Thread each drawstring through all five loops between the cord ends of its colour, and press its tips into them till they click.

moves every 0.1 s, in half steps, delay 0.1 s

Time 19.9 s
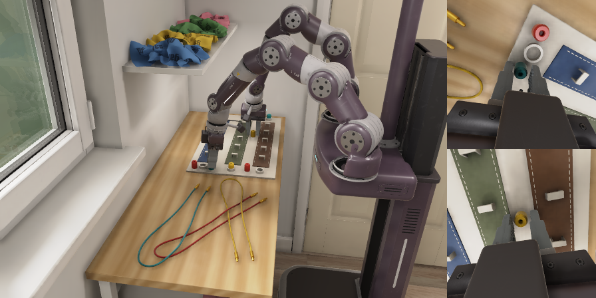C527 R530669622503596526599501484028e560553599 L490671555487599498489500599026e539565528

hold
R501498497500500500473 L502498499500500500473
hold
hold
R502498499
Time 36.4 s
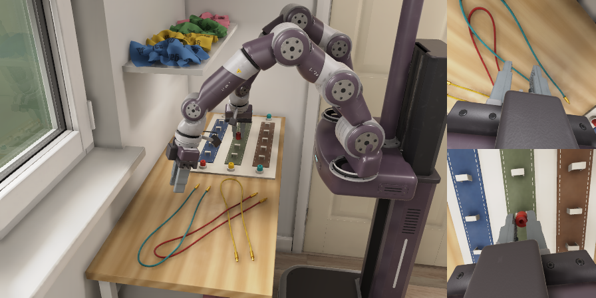C527 R513658597500594533600502494019e558551582 L469647481477597490465501594029e540551490

R484502615507492502500
R483502613508492499500
R484502615508494499500
R482504616509494501500
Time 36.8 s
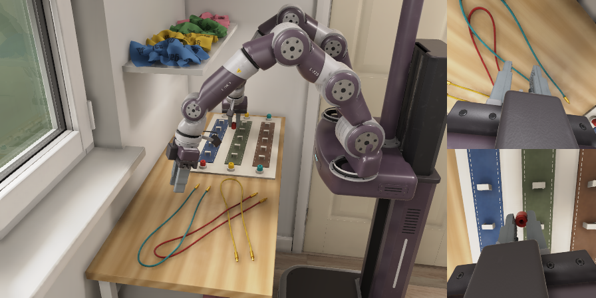C527 R509659622499593537600502500019e555553594 L469647481476597490465501594029e540551490

R482506616509494501500
R482506616509492501500
R482506616507492502500
R484510615506494500500
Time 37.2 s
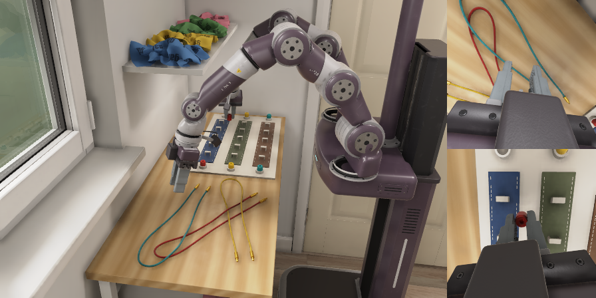C527 R505660647497591542600502504019e552559606 L469647481476597490465501594029e540551490

R484512609508494499500
R486514585508494499500
R492514558
R497508528
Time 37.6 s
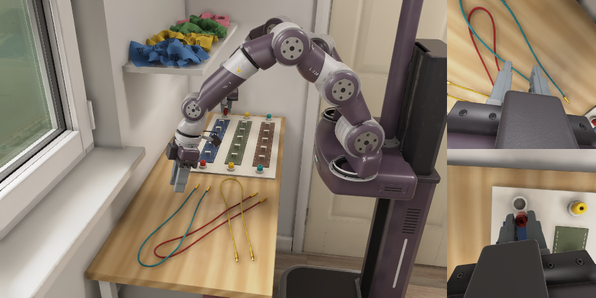C527 R501663670496589545600500509019e550567618 L469647481476597490465501594029e540551490

R500502506503498501500
hold
hold
hold
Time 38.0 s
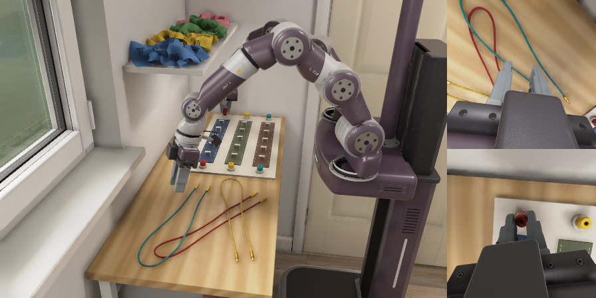C527 R500664673495588546600501510019e549569620 L470647481477597490465501594029e540551490

hold
hold
R501496497
hold
R501498497
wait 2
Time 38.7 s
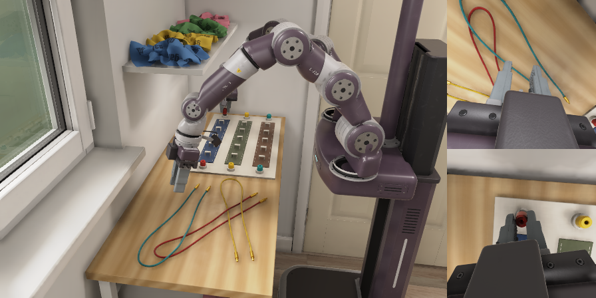C527 R500664673495588546600501510019e549569620 L469647481477597490465501594029e540551490

R501504502
R501510504
R503510501503502501500
R504506499500502500500
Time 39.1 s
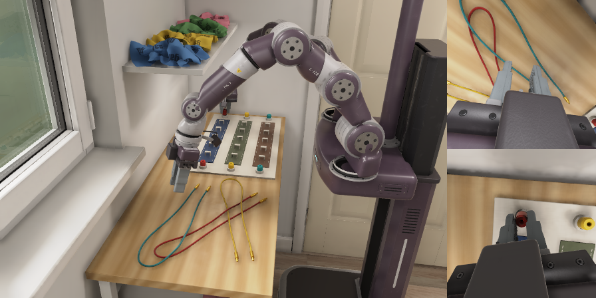C527 R500666674495588547600501510019e549570620 L469647481477597490465501594029e540551490

R504502499494500500500
R502502499485500499500
R503502501478500499500
R501502502477500499500
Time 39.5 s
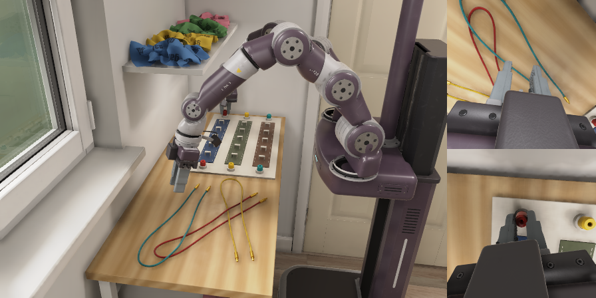C527 R500667674496592540600501509019e549570622 L469647481477597490465501594029e540551490

R501502502478500499500
R501504502483498499500
hold
R502498499498500501500
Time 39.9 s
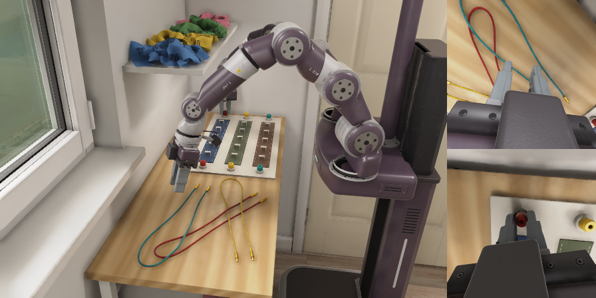C527 R500668674496596526600501510019e549573626 L469647481477597490465501594029e540551490

hold
hold
R501502497
R502504499500500500511
hold
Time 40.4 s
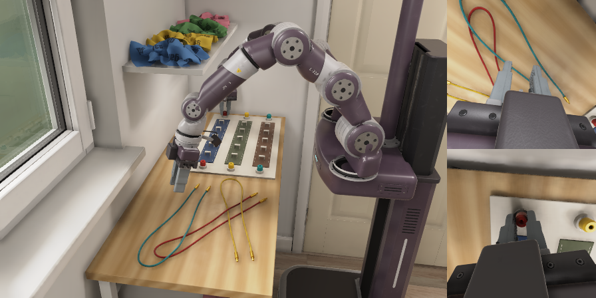C527 R500669674496597526600501510019e549573627 L469647481477597490465501594029e540551490

hold
R501498497
R503494497 L503498503501498502505
R511476494504500505500 L511500521505492509500
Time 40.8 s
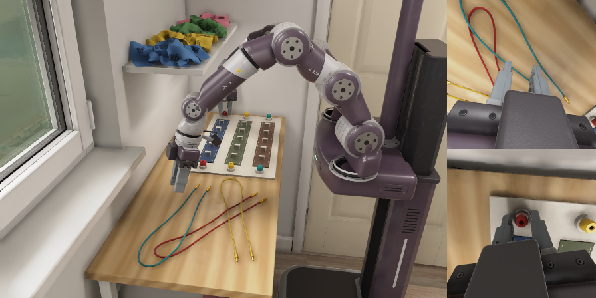C527 R500669674496597526600501510030e549573627 L469647481476597490465501594030e540551490

R521456489506498511500 L523504543511484515500
R545444476504498518500 L534510564517474520500
R564442466498498520500 L541516577522466520500
R574444462488498508500 L540522581525462517500
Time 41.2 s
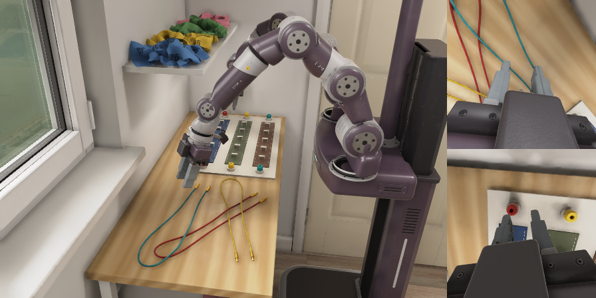C527 R507660670486595528599511511030e556563623 L474649493466594494451488586034e545547494

R576448462477500495500 L539528584528460507500
R577454459469500483500 L536536583528458495500
R574458458465500478500 L537544578525456485500
R560468465470500481500 L535554573523456475500
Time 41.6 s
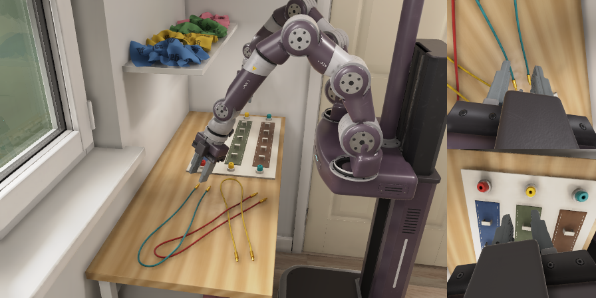C527 R524649662491599512599508510030e569550619 L482655511464593501428472563034e548548501

R544480475481500487500 L529560562521458468500
R525490487491500492500 L520556540514470472500
L511544520509484482500
L504524507503492490500
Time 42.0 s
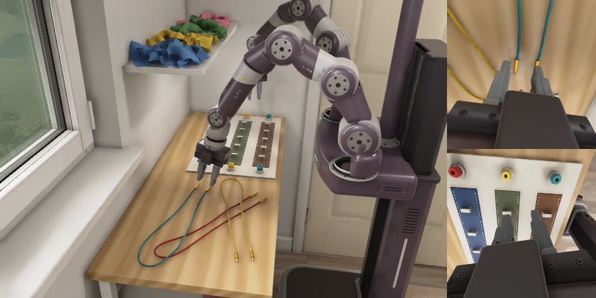C527 R532645658499600500600501510030e573547619 L488668522482598505409482538034e540555508

L503506501501498497500
hold
hold
L501498497
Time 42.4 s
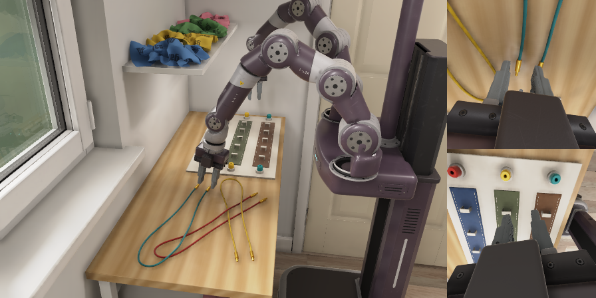C527 R532645658499600500600501509030e572547619 L488670523485599505408484536034e538558508

hold
L501498496
L500498494
hold
hold
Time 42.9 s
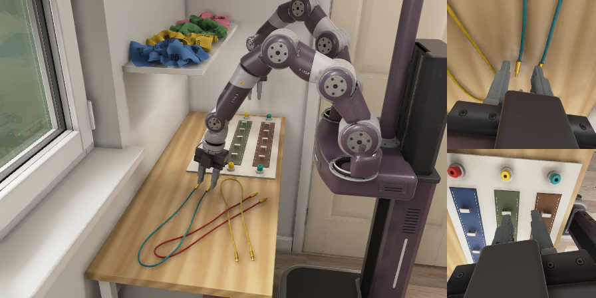C527 R532645658499600500600501509030e572547619 L488670522485599505408484536034e538558508

hold
L499512492500500500485
L497524484
L496526489500502500500
L500524494
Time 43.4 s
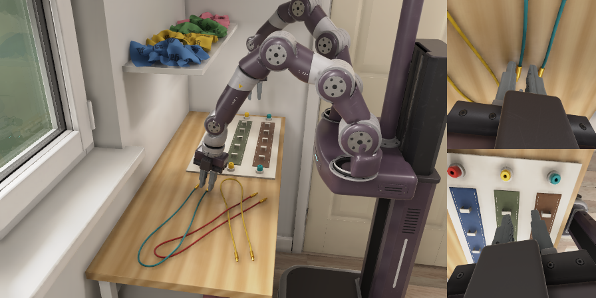C527 R532645658499600500600501509030e572547619 L487672521485599505408484536019e536559508

L503514497
L502506499
hold
hold
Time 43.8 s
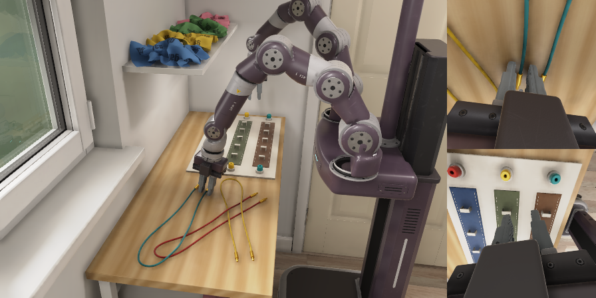C527 R532645658499600500600501509030e572547619 L487675520485599505408484537019e534561508

hold
L502502499
L502500499500500500481
L502498499
L502498499501500502500
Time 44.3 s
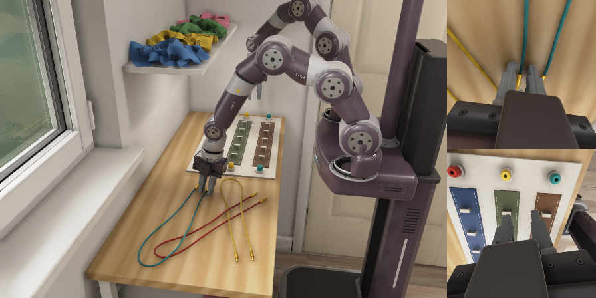C527 R532645658499600500600501509030e572547619 L487676520485599505408484537009e534562508

hold
L501494497
L501470497
L504444501
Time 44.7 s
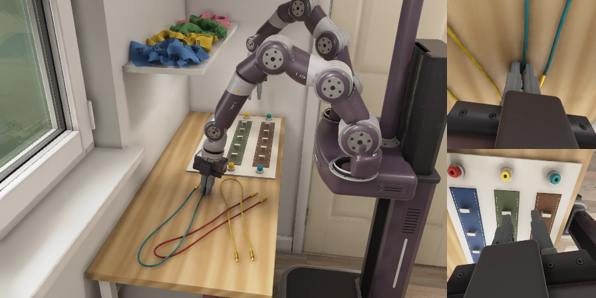C527 R532645658499600500600501509030e572547619 L487675520485599505408484537008e535561508

L513422508
L525410517499498498500
L548424535499494492500
L566448552499490490500
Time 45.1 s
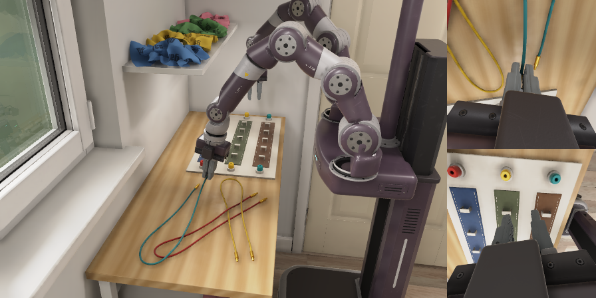C527 R532645658499600500600501509030e572547619 L489660522484599505408483536008e544551507

L576474561499488490500
L581492565499488490500
L584502567499488490500
L585510564499490490500
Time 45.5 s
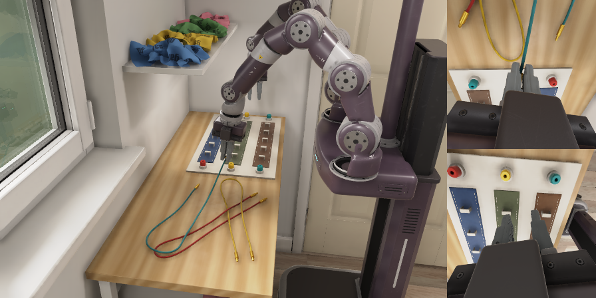C527 R532645658499600500600501509030e572547619 L505653535490600503405490529008e554546512

L583520565499490490500
L581528564499490490500
L577538560499490492500
L571546554499492492500
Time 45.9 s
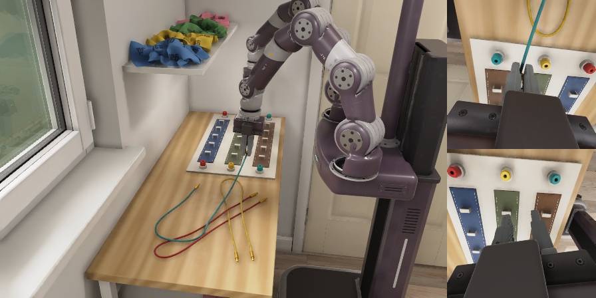C527 R532645658499600500600501509030e572547619 L522657550497600500402497521008e559546521

L550548536500494494500
L527542518
L513524506
L504506501
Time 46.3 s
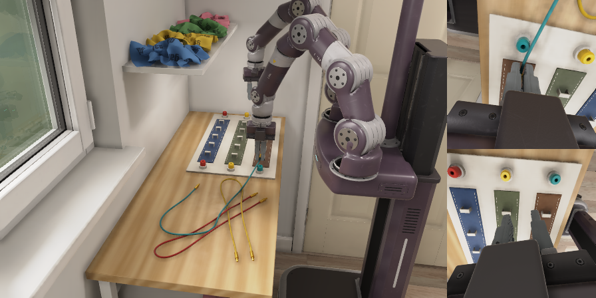C527 R532645658499600500600501509030e572547619 L533667559501600499401501517008e559552530

hold
hold
hold
L503512501500498500500
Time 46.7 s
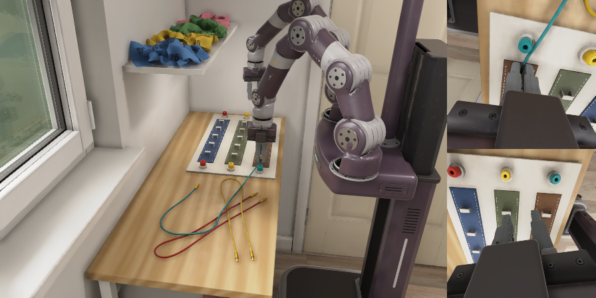C527 R532645658499600500600501509030e572547619 L533668559501600499401501517008e559552530

L503524503502498499500
L502522506
L503514509
L505506521501500502500
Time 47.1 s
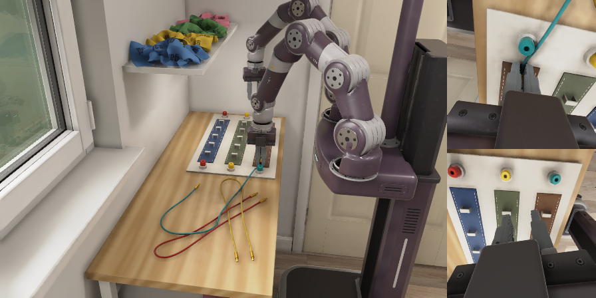C527 R532645658499600500600501509030e572547619 L533672560501600500401501516008e557555532

L508502531
L508498523
L504498511502500499510
L501500502502500499506
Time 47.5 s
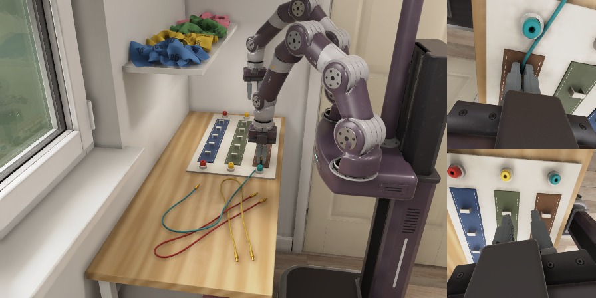C527 R532645658499600500600501509030e572547619 L534673566500600500401500516008e558557536

L500500494
L499502484
L498502475
L499502479
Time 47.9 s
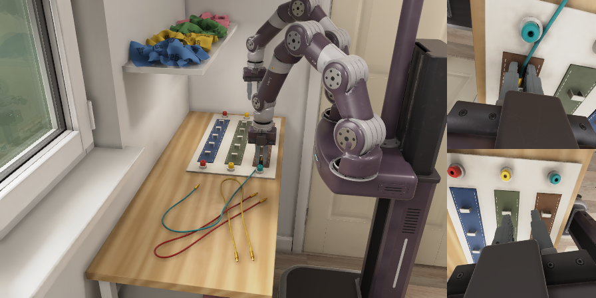C527 R532645658499600500600501509030e572547619 L534673564501600500401501516014e558557535

L500500487
hold
hold
L501498497500500500486
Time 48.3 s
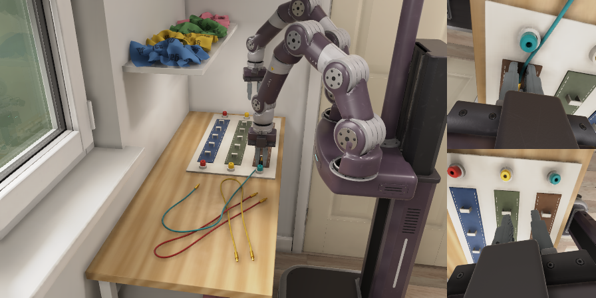C527 R532645658499600500600501509030e572547619 L534673562501600500401500516014e557556534

hold
hold
hold
L500498500
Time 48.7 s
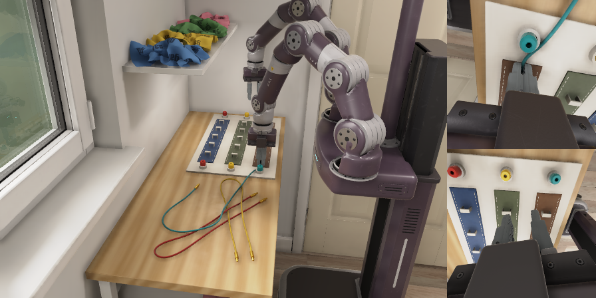C527 R532645658499600500600501509030e572547619 L534673562501600500401501516004e557556534

L504496511
L506496523
L505498520
L503500509500500500526
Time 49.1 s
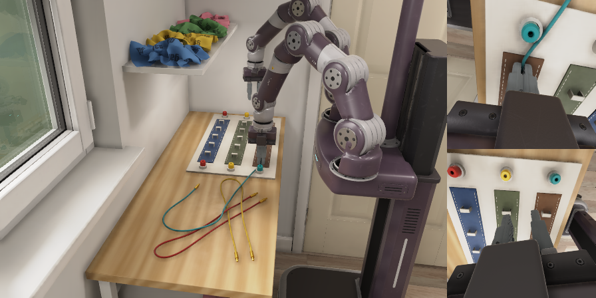C527 R532645658499600500600501509030e572547619 L534673565500600500401500516004e558557535

hold
hold
hold
L503498503
L507498527
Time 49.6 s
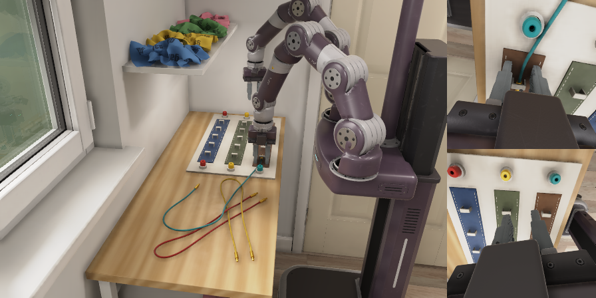C527 R532645658499600500600501509030e572547619 L534673566501600500401501516030e558557536

L511498551
L510498547
L507498527500500500495
L503500509
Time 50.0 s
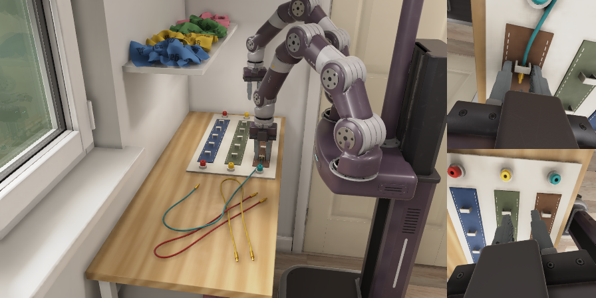C527 R532645658499600500600501509030e572547619 L536673575500600499401501516030e559560541

hold
hold
hold
L501498497502500499475
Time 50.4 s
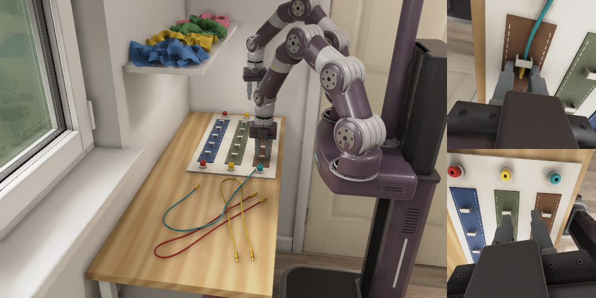C527 R532645658499600500600501509030e572547619 L536673576501600499401501516025e559560541

hold
hold
hold
L505498515
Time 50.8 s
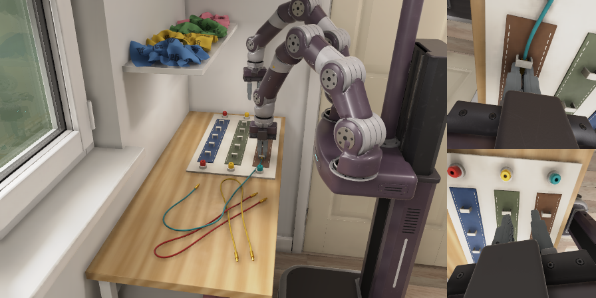C527 R532645658499600500600501509030e572547619 L536673576501600500401501516008e559560541

L509496545
L510498549
L507498527
L503498508501500502510
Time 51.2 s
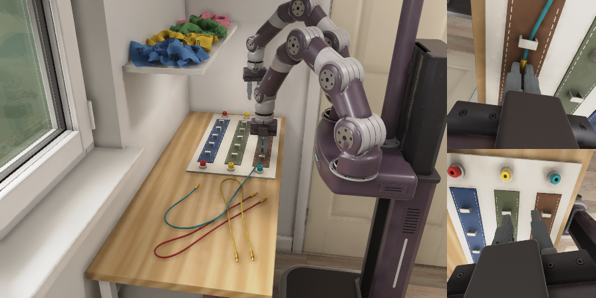C527 R532645658499600500600501509030e572547619 L537673583501600500401501516008e560563545

L501500497501500502506
L499500479
L494500451
L492498450
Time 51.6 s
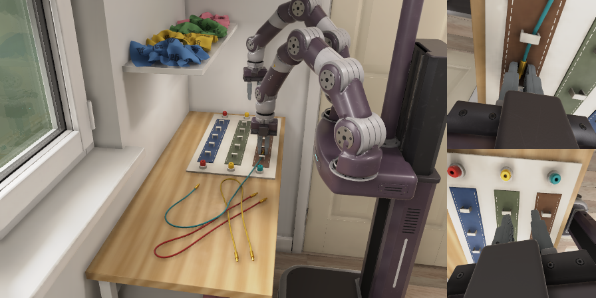C527 R532645658499600500600501509030e572547619 L537673583500600500401500516014e561562545

L496498470
L500498487500500500486
hold
L505496515
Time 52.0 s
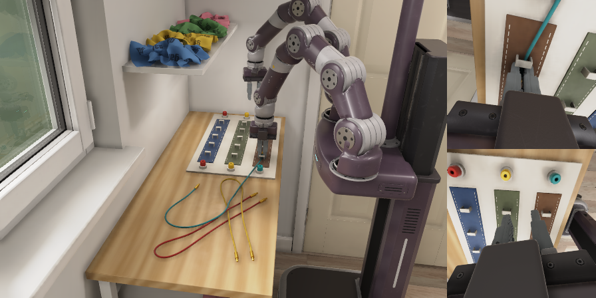C527 R532645658499600500600501509030e572547619 L536673576500600500401500516008e559560541

L509496545
L510498549
L507498527
L503498508502500499523
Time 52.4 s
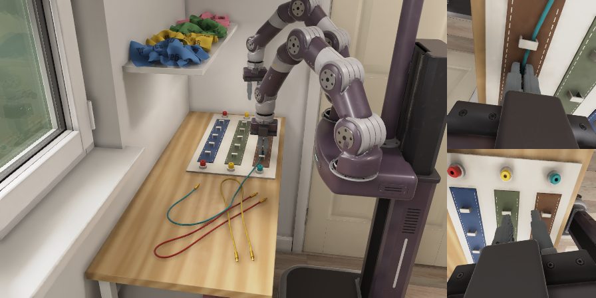C527 R532645658499600500600501509030e572547619 L537673583500600500401500516007e561563545

hold
hold
hold
hold
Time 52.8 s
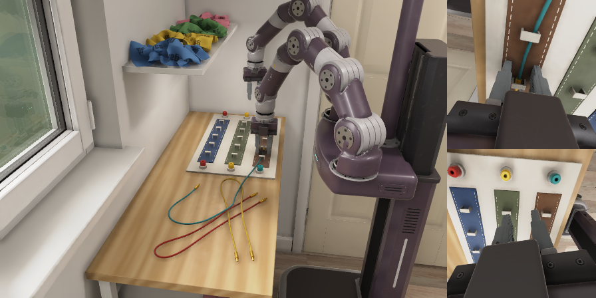C527 R532645658499600500600501509030e572547619 L537673585501600500401500516030e561563545

hold
hold
L507498527498500501500
L510498554
L510498547
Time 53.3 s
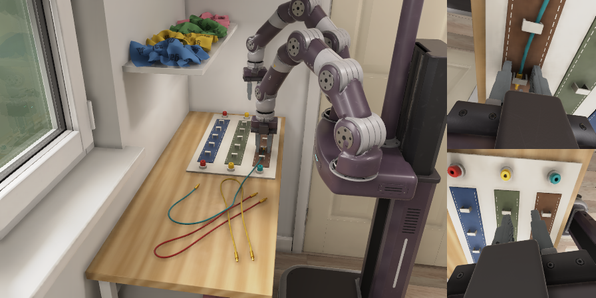C527 R532645658499600500600501509030e572547619 L538673589500600499401500516030e561564547

L507498527500500500495
L503500509
hold
hold
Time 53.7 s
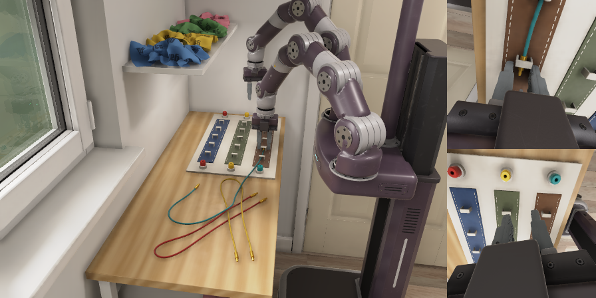C527 R532645658499600500600501509030e572547619 L539674594500600499401501516025e562567551

hold
L502498499501500502475
hold
hold
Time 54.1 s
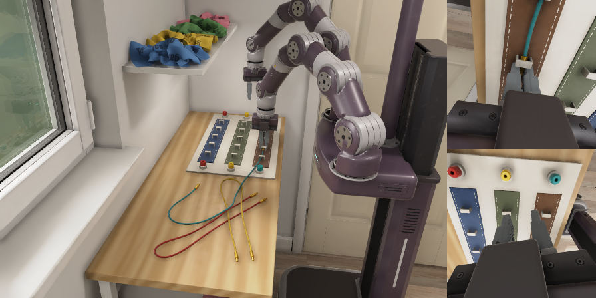C527 R532645658499600500600501509030e572547619 L539673595500600499401500516008e562567551

hold
L503496514
L508496544
L510498549
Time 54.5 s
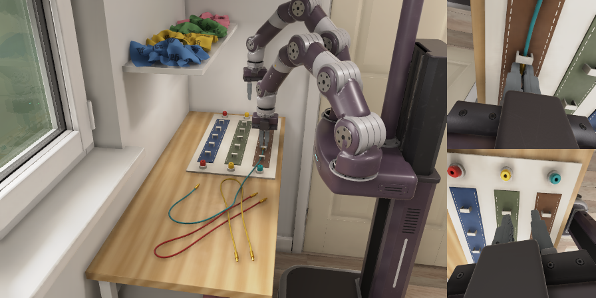C527 R532645658499600500600501509030e572547619 L539673597500600499401500516008e562568551

L507500527
L503498508502500499510
L501498497502500499506
hold
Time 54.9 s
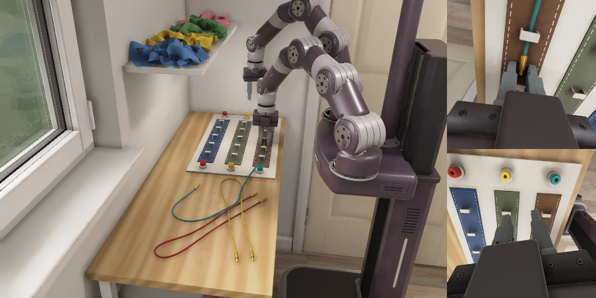C527 R532645658499600500600501509030e572547619 L540673603500600499401500516018e563572555

hold
L501498483
L495500453
L493500448
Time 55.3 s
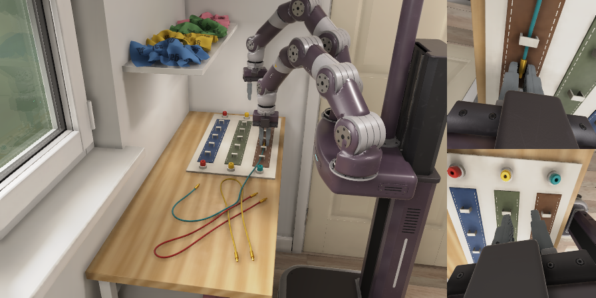C527 R532646658499600500600501509030e572547619 L540673600500600499401500516014e563571554

L495498468
L501498489500500500486
L501498497
L505496515
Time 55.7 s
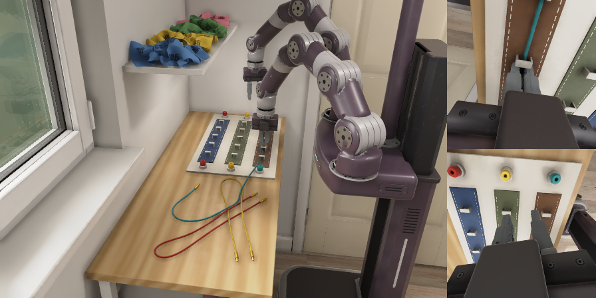C527 R532645658499600500600501509030e572547619 L539673594500600500401500516008e562567550

L508496544
L510498549
L507500527
L503498508500500500522
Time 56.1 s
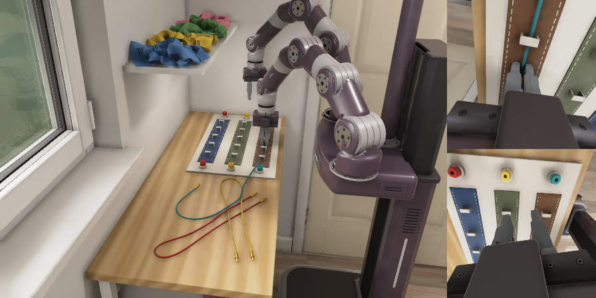C527 R532646658499600500600501509030e572547619 L540673603500600499401500516008e563571554

L502498499500500500500
hold
hold
L501498497
hold
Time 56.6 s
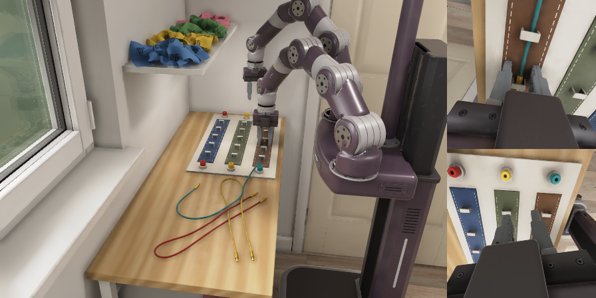C527 R532645658499600500600501509030e572547619 L540673603500600499401500516030e563572555

hold
L501468497
L499438492
L493418473
R504498492 L485414450
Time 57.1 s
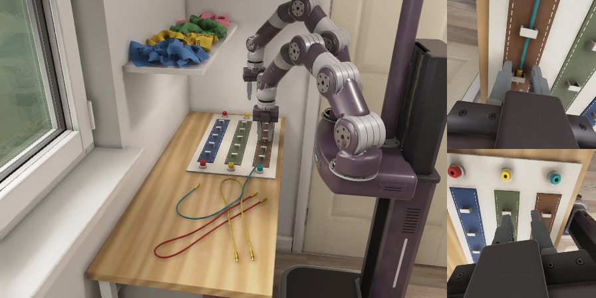C527 R532645658499600500600501509030e572547619 L540667603500600499401500516030e564568552

R508500468500504500500 L474432424
R511506439500508500500 L467456403
R517516412500510500500 L463472392
R522526396500514500500 L463482390
